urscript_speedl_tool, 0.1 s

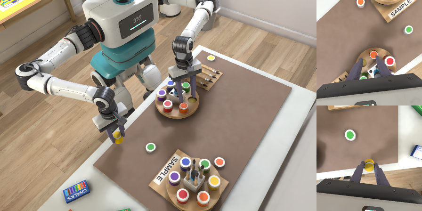R -232 953 585, 0 100 -1, -80 -1 -60, 39. L 71 905 751, 7 98 -17, -93 0 -38, 50. Base. Camera 1790, -5 79 61, 100 6 0

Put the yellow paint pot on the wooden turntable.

speedl(in_tool([0.021, -0.213, -0.064, 0.00, 0.00, 0.00]), a=5) # right
rq_move(197) # right
speedl(in_tool([-0.105, -0.187, -0.077, 0.00, 0.00, 0.00]), a=5) # left
rq_move(156) # left
set_base([0.000, 0.000, 0.00])
